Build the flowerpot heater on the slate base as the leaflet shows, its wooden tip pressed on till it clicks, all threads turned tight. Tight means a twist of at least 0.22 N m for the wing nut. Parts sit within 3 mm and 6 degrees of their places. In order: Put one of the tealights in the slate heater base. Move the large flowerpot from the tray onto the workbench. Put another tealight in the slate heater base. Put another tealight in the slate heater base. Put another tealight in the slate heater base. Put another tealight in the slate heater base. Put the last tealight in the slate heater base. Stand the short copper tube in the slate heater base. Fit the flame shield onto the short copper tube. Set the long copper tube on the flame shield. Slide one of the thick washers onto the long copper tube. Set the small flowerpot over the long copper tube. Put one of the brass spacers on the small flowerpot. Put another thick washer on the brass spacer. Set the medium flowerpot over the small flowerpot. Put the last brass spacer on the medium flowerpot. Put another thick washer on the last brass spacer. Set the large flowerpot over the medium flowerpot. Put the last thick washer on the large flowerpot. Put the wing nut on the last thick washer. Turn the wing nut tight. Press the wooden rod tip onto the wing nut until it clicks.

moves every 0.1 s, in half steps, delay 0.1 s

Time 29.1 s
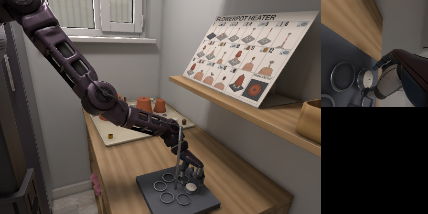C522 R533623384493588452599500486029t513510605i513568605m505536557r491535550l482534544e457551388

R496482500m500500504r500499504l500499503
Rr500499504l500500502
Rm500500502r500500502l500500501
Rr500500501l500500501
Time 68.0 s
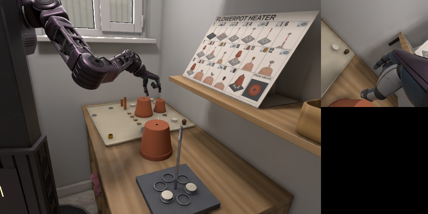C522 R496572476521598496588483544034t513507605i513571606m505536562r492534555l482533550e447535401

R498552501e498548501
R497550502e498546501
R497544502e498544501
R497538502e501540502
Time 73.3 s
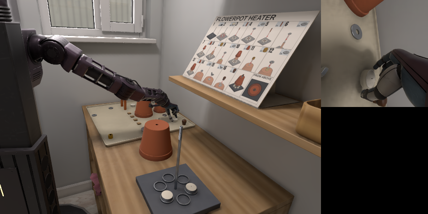C522 R527629530541588478547500588034t513507605i513571606m505536562r492534555l482533550e461566469

hold
hold
hold
R498496497
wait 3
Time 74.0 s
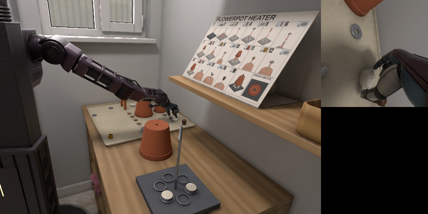C522 R527629530542588478547500588034t513507605i513571606m505536562r492534555l482533550e461566469

R497502499t500505500i500497500
R496504498
Ri500497500
R496500500t500504500i500496500
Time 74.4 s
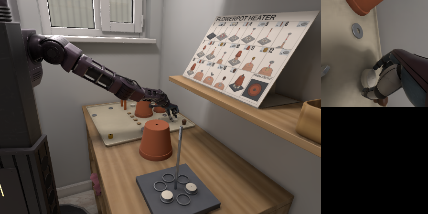C522 R527630530542588478547500588029t513511605i513569606m505536562r492534555l482533550e461566469

Rt500504500i500495500
R497498499
Rt500504500i500494500
Rt500504500i500493500
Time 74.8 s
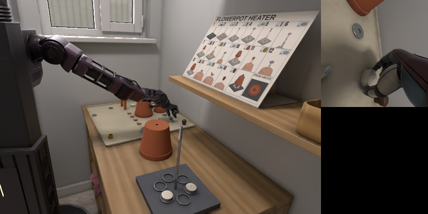C522 R527630530542588478547500588023t513515605i513564606m505536562r492534555l482533550e461566469

Rt500501500i500498500
Rt500505499i500494499
Rt500510498i501490497m500500498r500500498l500500498
Rt500513497i501488497m500500497
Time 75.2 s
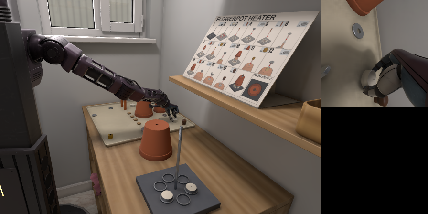C522 R527630530542588478547500588021t513515605i513562606m505536562r492534555l482533550e461566469

Rr500500497l501500498
Rt501514497i501487497m500500497l501500498
Rr500500498
R497488499t501513498m500500497r500500498l500500498
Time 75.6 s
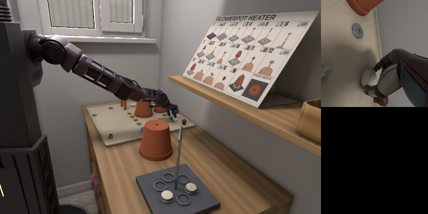C522 R527630530542588478547500588020t512516604i512561605m505536558r492533552l483533547e461566469

R497468499
R499456482500502500500m500500497r500500498l500500498
R501458453
R506466425
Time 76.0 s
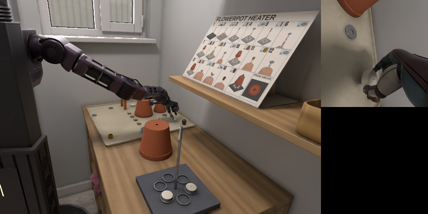C522 R527624528542588478548500588020t512516604i512561605m505536555r492533550l482533545e464564465

R508472406499502503500m500501498r499501499l500501498
R508476397
R508478392500504500500
R509480391r500501499l500501499
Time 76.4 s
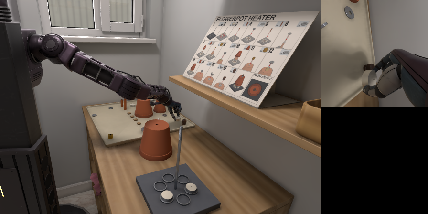C522 R530618508541589478549500587021t512516604i512561605m505537553r491534548l482534543e470557445

R511480390500506500500
R511478390500508500500e478504416
R511478390499514498500e461528423
R509478391499516498500r500501499e451544434
